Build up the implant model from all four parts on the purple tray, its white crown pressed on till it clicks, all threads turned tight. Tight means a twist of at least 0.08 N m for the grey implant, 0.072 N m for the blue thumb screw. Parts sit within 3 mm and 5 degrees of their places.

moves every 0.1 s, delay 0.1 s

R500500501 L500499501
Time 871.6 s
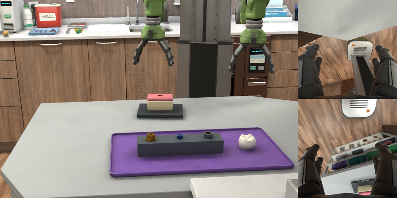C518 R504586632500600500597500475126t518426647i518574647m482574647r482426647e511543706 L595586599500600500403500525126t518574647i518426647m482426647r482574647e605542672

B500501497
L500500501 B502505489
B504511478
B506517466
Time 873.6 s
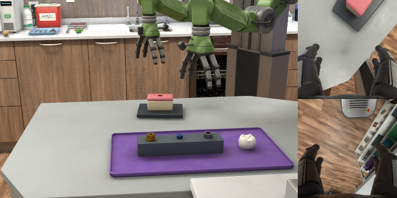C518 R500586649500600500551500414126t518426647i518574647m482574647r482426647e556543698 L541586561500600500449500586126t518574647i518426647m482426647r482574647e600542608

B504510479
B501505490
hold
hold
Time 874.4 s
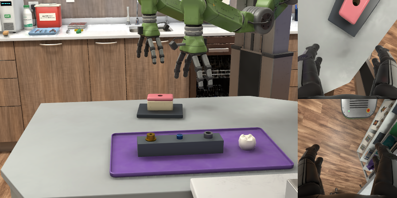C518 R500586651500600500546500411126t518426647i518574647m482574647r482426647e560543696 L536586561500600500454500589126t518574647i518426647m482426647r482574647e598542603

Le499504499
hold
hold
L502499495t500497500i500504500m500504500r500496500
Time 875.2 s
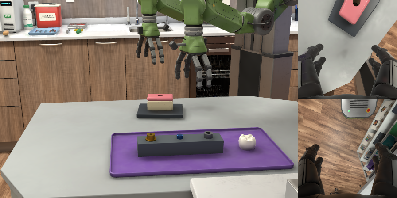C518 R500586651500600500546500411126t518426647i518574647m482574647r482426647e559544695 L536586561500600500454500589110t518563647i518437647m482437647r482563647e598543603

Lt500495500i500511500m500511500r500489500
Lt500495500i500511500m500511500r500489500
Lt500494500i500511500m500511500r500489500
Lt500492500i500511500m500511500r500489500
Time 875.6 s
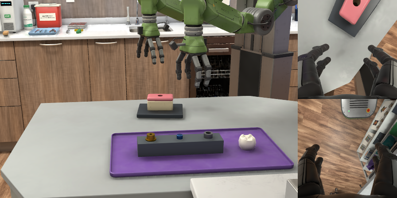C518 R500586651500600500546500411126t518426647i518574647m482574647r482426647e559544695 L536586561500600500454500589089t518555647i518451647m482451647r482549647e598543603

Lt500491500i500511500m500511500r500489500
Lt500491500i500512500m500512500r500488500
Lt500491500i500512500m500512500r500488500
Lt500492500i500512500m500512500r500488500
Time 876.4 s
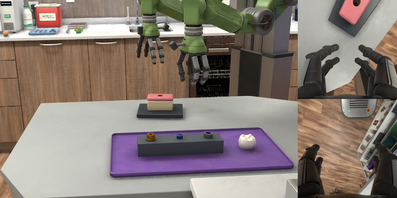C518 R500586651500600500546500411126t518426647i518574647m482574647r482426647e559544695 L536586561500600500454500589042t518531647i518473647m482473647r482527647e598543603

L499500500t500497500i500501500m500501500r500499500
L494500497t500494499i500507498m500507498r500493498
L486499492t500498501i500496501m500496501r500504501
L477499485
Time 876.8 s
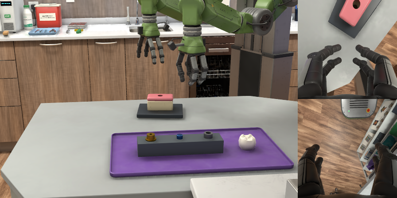C518 R500586651500600500546500411126t518426647i518574647m482574647r482426647e559544695 L534586560500600500454500589030t518525646i518479646m482479646r482521646e597543602

L468500478i500495501r500505501
Re500499500 L459500470e459499471
L462501460
L483502447500501501500m500499500
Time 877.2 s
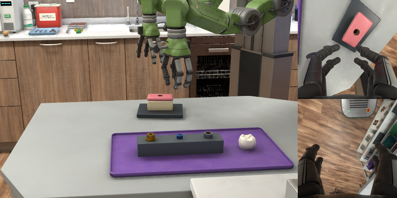C518 R500586651500600500546500411126t518426647i518574647m482574647r482426647e560543696 L519586550501600500454500589036t518526647i518474646m482475647r482526646e583542593

L506503438499502501500
L523504436499503501500
L531505438499503502500
L534506439499503501500
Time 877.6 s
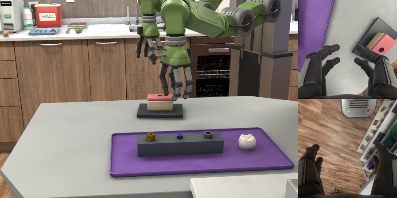C518 R500586651500600500546500411126t518426647i518574647m482574647r482426647e560543696 L521588525501600501457499590036t518526647i518474646m482474647r482526646e574541579

L533506440498503501500
L531505441498503500500
L529505446
L527504452499502500500
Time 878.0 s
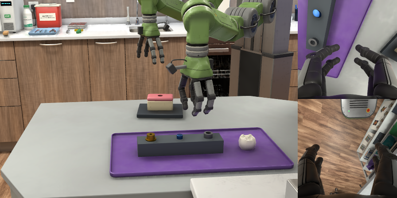C518 R500586651500600500546500411126t518426647i518574647m482574647r482426647e560543696 L533591499501600501460499592036t518526647i518474646m482474647r482526646e574539565

L524503460498503501500
L519502468498503501500
L514502476498503500500
L510501484
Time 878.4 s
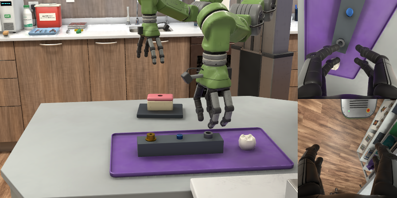C518 R500586651500600500546500411126t518426647i518574647m482574647r482426647e560543696 L541593483500600501463499593036t518526647i518474646m482474647r482526646e575536553

L506500491499501500500
hold
hold
hold
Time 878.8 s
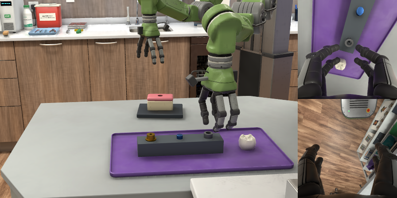C518 R500586651500600500546500411126t518426647i518574647m482574647r482426647e560543696 L543593479500600500465500594036t518526647i518474646m482474647r482526646e576534549

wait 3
L500499502
L500498503
hold
hold
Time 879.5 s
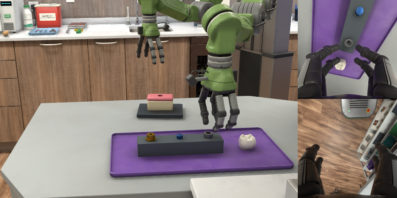C518 R500586651500600500546500411126t518426647i518574647m482574647r482426647e560543696 L543593479500600500465500594036t518526647i518474646m482474647r482526646e576534549

L501499501
L500500501
L498504502500501500500
L496508502
L497511502500502500500
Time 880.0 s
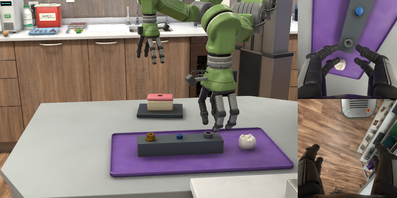C518 R500586651500600500546500411126t518426647i518574647m482574647r482426647e560543696 L543594479500600500465500594036t518526647i518474646m482474647r482526646e576535549

L499511501
L500509501
L500505501
hold
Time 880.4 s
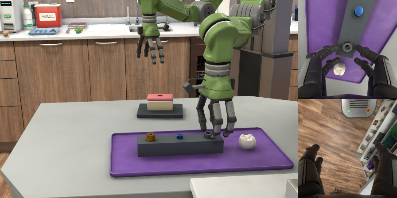C518 R500586651500600500546500411126t518426647i518574647m482574647r482426647e560543696 L542598479500600500467500594036t518526647i518474646m482474647r482526646e575536549

hold
Lt500497500i500501500m500502500r500499500e501507501
Lt500492500i500507500m500507500r500493500
Lt500488500i500512500m500512500r500488500
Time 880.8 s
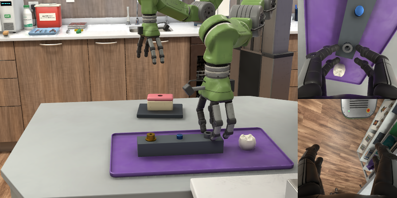C518 R500586651500600500546500411126t518426647i518574647m482574647r482426647e560543696 L542599480500600500467500594035t518525647i518474646m482474647r482526646e575537549

Lt500494500i500511500m500511500r500489500
Lt500495500i500505500m500505500r500495500
Lt500496498m500502499r500498499
Lt500490496i500511495m500509496r500491496
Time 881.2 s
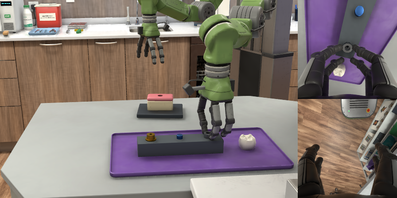C518 R500586651500600500546500411126t518426647i518574647m482574647r482426647e560543696 L542599479500600500467500594020t518517648i518482647m482485647r482515647e575537549

Lt500486494i500519492m500515493r500485493
Lt500484493i500523490m500517492r500484492
L501495501m500511495r500489495
L501490502
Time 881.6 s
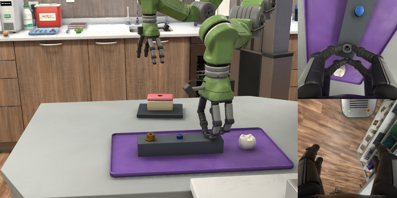C518 R500586651500600500546500411126t518426647i518574647m482574647r482426647e560543696 L542599480500600500467500594017t518515647i518483647m482494642r482506642e575537549

L500481502
L500473502
Re499499499 L497470509e498496504
L492472520500499500500
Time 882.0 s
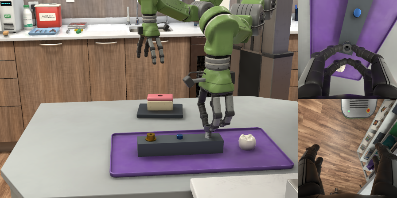C518 R500586651500600500546500411126t518426647i518574647m482574647r482426647e560543696 L542592480500600500467500594017t518515646i518483647m482494643r482506642e575535549

L485480537500496500500
L478487552501494500500
L475492561501492500500
L474494563501491500500
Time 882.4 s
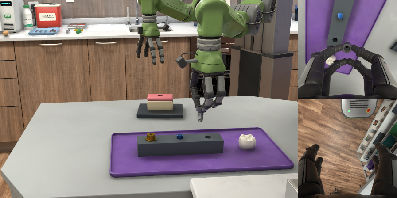C518 R500586651500600500546500411126t518426647i518574647m482574647r482426647e560543696 L536584493500600499462501593017t518515646i518483647m482494643r482506642e575536559

L474496563501490499500e499503537
L473496562502489499500e499502534
L474497560502489500500
L475498558501490500500
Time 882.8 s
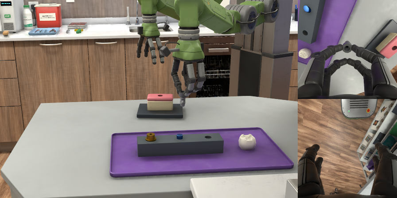C518 R500586651500600500546500411126t518426647i518574647m482574647r482426647e560543696 L526582519500600499450501587017t518515646i518483647m482494643r482506642e576538576

L478499553501490500500
L480499548501490500500
L482501542502490500500
L484501536501490500500e499498512
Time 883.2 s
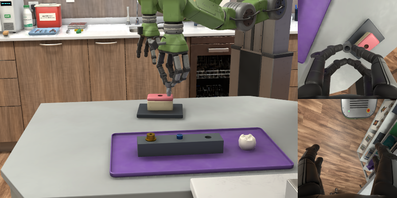C518 R500586651500600500546500411126t518426647i518574647m482574647r482426647e560543696 L517581541500600499438501578017t518515646i518483647m482494643r482506642e577537587

L487501529501491500500e499501509
L491500523501493500500
L494500517501496500500
L496500511
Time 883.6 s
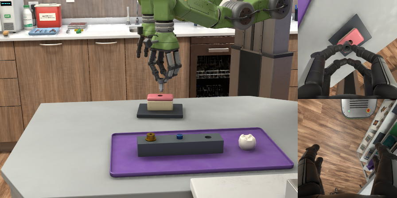C518 R500586651500600500546500411126t518426647i518574647m482574647r482426647e560543696 L512581553500600500428501570017t518515646i518483647m482494643r482506642e577536591

L498500506
hold
hold
L501499500500499501500
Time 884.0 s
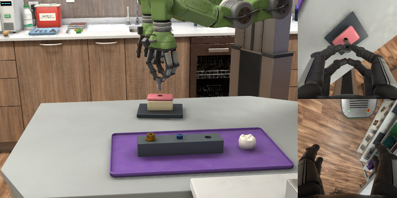C518 R500586651500600500546500411126t518426647i518574647m482574647r482426647e560543696 L511582557501600500428500569017t518515646i518483647m482494643r482506642e577536592

hold
L502499501500500500500
hold
L501500501
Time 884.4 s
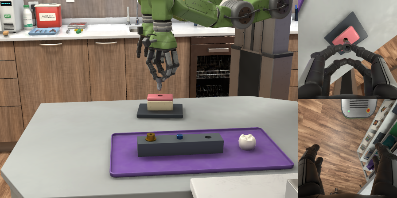C518 R500586651500600500546500411126t518426647i518574647m482574647r482426647e560543696 L511581557500600500427500569017t518515646i518483647m482494643r482506642e577536592

L501502499
L502504497
L502505497
L502507499
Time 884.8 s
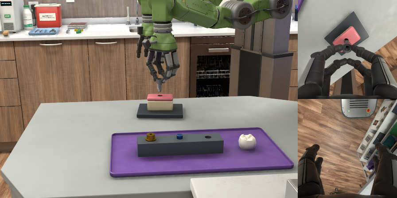C518 R500586651500600500546500411126t518426647i518574647m482574647r482426647e560543696 L511583556500600500427500569017t518515646i518483647m482494643r482506642e577536592

L501509500
L501511501
L501511501
L501511501
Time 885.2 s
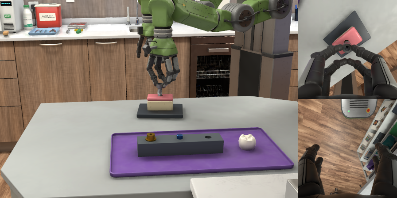C518 R500586651500600500546500411126t518426647i518574647m482574647r482426647e560543696 L511587556500600500427500569017t518515646i518483647m482494643r482506642e577538592

L501509500
L501506500500501501500
L502502499500510501500
L503501499500522500500
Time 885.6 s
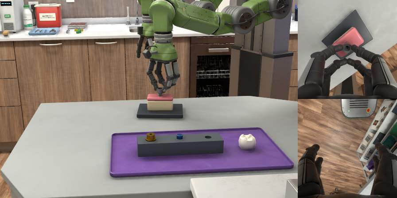C518 R500586651500600500546500411126t518426647i518574647m482574647r482426647e560543696 L511591555500600500429500570017t518515646i518483647m482494643r482506642e578540592

L504499497499539500500
L504499494499553500500
L503500492500560500500
L501500492500561500500
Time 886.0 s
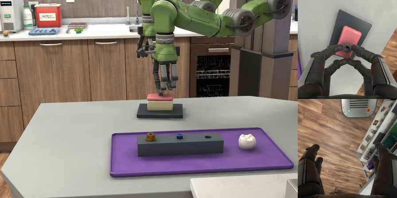C518 R500586651500600500546500411126t518426647i518574647m482574647r482426647e560543696 L513591553500600500481500598017t518515646i518483647m482494643r482506642e578543592

L499500492500561500500
L497499493500562500500t500485494i500523489
L495499494500562500500
L494500495500562500500
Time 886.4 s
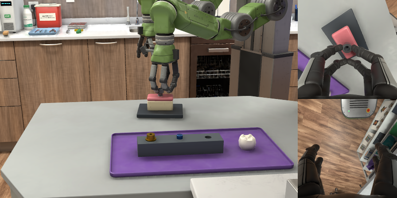C518 R500586651500600500546500411126t518426647i518574647m482574647r482426647e560543696 L512591549500600500564500577017t518515646i518483646m482494643r482506642e576546589

L493499497500562500500
L492499499500561500500
L491500500500561500500
L491499502500562500500
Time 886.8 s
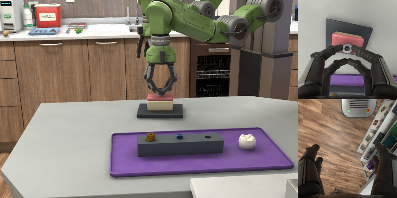C518 R500586651500600500546500411126t518426647i518574647m482574647r482426647e560543696 L508591548500600500600500498017t518515647i518483646m482494643r482506642e572548587

L492499505500562501500
L493500506500561501500e495503500
L494499508500561500500i500522491e497499501
L496499509500561500500e498499502
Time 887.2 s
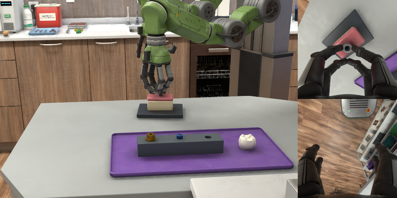C518 R500586651500600500546500411126t518426647i518574647m482574647r482426647e560543696 L505591549500600500561500421017t518516647i518483646m482494643r482506642e569550586

L498500510500562500500e500501503
L500500510500562501500e501502504
L502499510500562501500e502501504
L503499510500561500500e503500505
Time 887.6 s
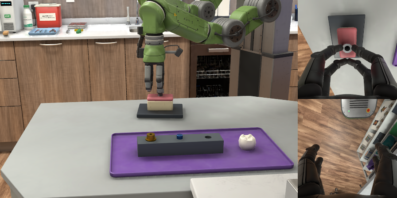C518 R500586651500600500546500411126t518426647i518574647m482574647r482426647e560543696 L504591553500600500477500403017t518516647i518483646m482494643r482506642e569551588

Re499504499 L505500509500561500500e504500505
Re499505499 L507500507500561500500t500485494i500521491m500509496r500492496e507498505
L508500506500561500500e506501504
L509500504500561500500
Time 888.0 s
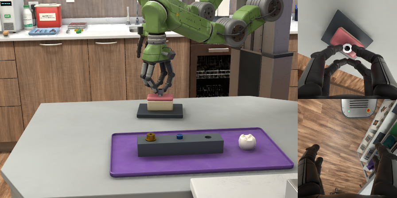C518 R500586651500600500546500411126t518426647i518574647m482574647r482426647e560544696 L506591556500600500410500456017t519516647i518483646m482494643r482506642e572551590

L508500502500552500500
L506499501500539500500
L504499501500522500500
L502500501500509500500t500487494i500520491m500508496
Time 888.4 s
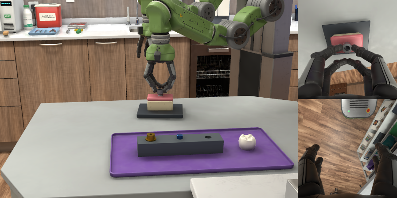C518 R500586651500600500546500411126t518426647i518574647m482574647r482426647e559544695 L509591556500600500402500522017t519515647i518483646m482494643r482506642e574553591

hold
L500499501
Lt500488496i500518493m500507497r500493497
Lt500495499i500508498m500503499r500497499
Lt500501500i500500501m500499500r500501500
L501499501500499500500t500501500i500499500m500499500
